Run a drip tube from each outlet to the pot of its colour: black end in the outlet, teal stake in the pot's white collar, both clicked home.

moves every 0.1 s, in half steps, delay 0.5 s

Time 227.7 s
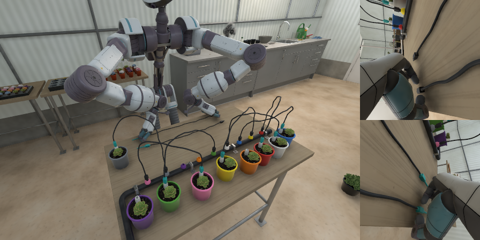C532 R435656451439579497505500400018t524531633i525585635m509554593e407552405 L557655510542571556420500560018t524469633i525415635m509445593e605551491

R500502500502500498500t500505500i500496500 L500502500500500502500t500495500i500504500
R500500500 L500500502498500502500i500505500
R500500500502500498500i500496500
Ri500496501 Li501505500
Ri501496501 Li501504500
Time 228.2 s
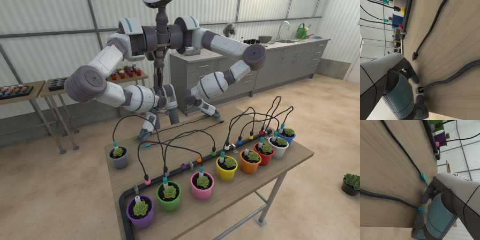C532 R435656451439579496504499400018t524531633i525586635m509554593e407553405 L557656510542571556420500560019t524469633i525414635m509445593e605552492

Rt500501500i501496500 L500502500t500504500i501504500
Rt500502500i501495500 Li500504500
Rt500503500i500495500 Lt500504500i500504500
Ri500495500 Li500504500
R498502502500500502500t500502500i501495500 Li500504500
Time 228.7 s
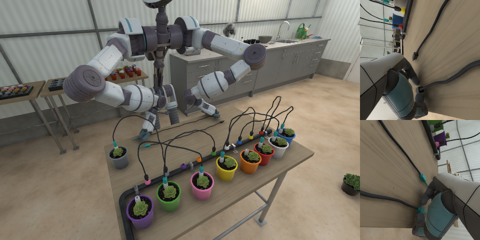C532 R435656451440580497504499400011t524537633i526582635m509554593e406552405 L557656511542572555420500560011t524464633i526420635m509445593e605551492

Rt500503500 Li500504500
Rt500503500i501495500 Li500504500
Rt500500499i500499499 Li500504500
Rt501504498i501495498m500500497 Li500505500
Rt501507496i501492496m500499496
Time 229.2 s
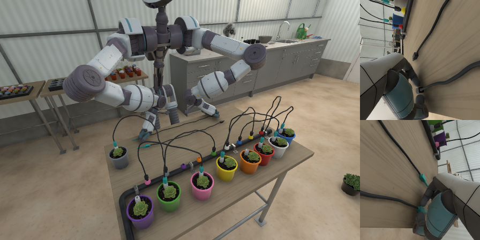C532 R435656451440580497504499400005t524539633i526576635m509554593e406552405 L557656510542572555420500560013t524468633i526424635m509445593e605551492

Rt501508496m500499496 Li501505500
Rt501508497i502491496m500500496 Li501505500
Rm500500496
Rm500500496 Li500505500
Ri501490496m500500496 Lt500496499i500503499m500500499
